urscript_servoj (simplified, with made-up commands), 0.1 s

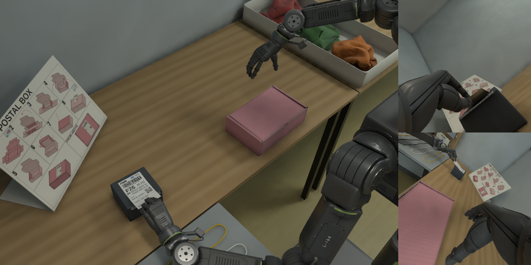R joints 105 30 -118 79 134 -44 -46, 584 -70 182, 0 0 -100, 27 96 0, 81, tips 13 -10 103, 18 89 104, 3 90 105, -10 90 102, -23 87 86. L joints -12 26 42 86 123 -44 -91, 456 530 97, 86 -7 -50, -50 4 -86, 0, tips 13 -34 104, 14 -43 105, 5 -37 55, -8 -34 49, -18 -34 45. Torso joints 696. Base. Camera -99 827 1076, 51 -44 -74, -65 -76 1
right: servoj([1.8317, 0.5194, -2.0561, 1.3749, 2.3414, -0.7613, -0.8000])
right: rq_move(0)
right: set_thumb([0.013, -0.010, 0.103])
right: set_index([0.018, 0.089, 0.104])
right: set_middle([0.003, 0.090, 0.105])
right: set_ring([-0.010, 0.090, 0.102])
right: set_little([-0.023, 0.087, 0.086])
left: servoj([-0.2039, 0.4526, 0.7343, 1.4947, 2.1451, -0.7688, -1.5943])
left: rq_move(255)
left: set_thumb([0.013, -0.034, 0.104])
left: set_index([0.014, -0.043, 0.105])
left: set_middle([0.005, -0.037, 0.055])
left: set_ring([-0.008, -0.034, 0.049])
left: set_little([-0.018, -0.034, 0.045])
set_torso([0.696])
set_base([0.000, 0.000, 0.0000])

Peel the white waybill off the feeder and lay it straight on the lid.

right: servoj([1.8315, 0.5193, -2.0557, 1.3742, 2.3421, -0.7622, -0.8002])
right: set_thumb([0.013, -0.011, 0.103])
right: set_middle([0.003, 0.089, 0.106])
right: set_little([-0.023, 0.088, 0.086])
left: servoj([-0.2327, 0.5060, 0.7153, 1.5682, 2.1400, -0.6956, -1.5074])
left: set_thumb([0.013, -0.040, 0.102])
left: set_index([0.016, -0.035, 0.102])
set_base([0.000, 0.000, 0.0002])
